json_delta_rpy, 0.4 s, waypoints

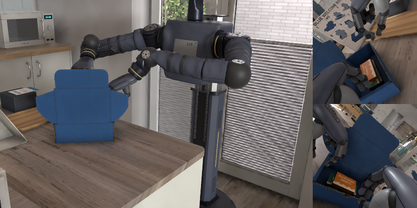R 549 -162 1014, 20 14 -97, 80 55 24, 3, tips 16 41 121, 23 59 124, 6 59 123, -10 40 65, -22 39 58. L 528 -13 977, 5 -6 -100, -76 64 -8, 28, tips 15 -25 125, 24 -68 125, 6 -69 126, -10 -40 66, -22 -39 59. Base. Camera 1328 833 1379, -73 -60 -32, -64 77 2

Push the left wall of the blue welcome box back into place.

{"right": {"position": {"x": -0.3, "y": 0.7, "z": -0.2}, "rotation": {"roll": 0.1, "pitch": 0.2, "yaw": 0.0}, "grip": 0.15, "thumb": {"thumb_x": -0.3, "thumb_y": -9.9, "thumb_z": 3.1}, "index": {"index_x": 0.5, "index_y": 2.4, "index_z": 1.3}, "middle": {"middle_x": 0.0, "middle_y": 2.0, "middle_z": 1.5}, "ring": {"ring_x": 0.0, "ring_y": 0.0, "ring_z": 1.9}, "little": {"little_x": 0.1, "little_y": 0.0, "little_z": 2.1}}, "left": {"position": {"x": 15.1, "y": -4.9, "z": -48.8}, "rotation": {"roll": 0.2, "pitch": -0.5, "yaw": -0.6}, "thumb": {"thumb_x": -0.1, "thumb_y": -0.3, "thumb_z": 0.0}, "index": {"index_x": 0.0, "index_y": -0.4, "index_z": 0.6}, "middle": {"middle_x": 0.0, "middle_y": 0.1, "middle_z": 0.0}, "ring": {"ring_x": -0.5, "ring_y": 0.1, "ring_z": 0.1}, "little": {"little_x": 0.1, "little_y": 0.0, "little_z": -0.1}}}
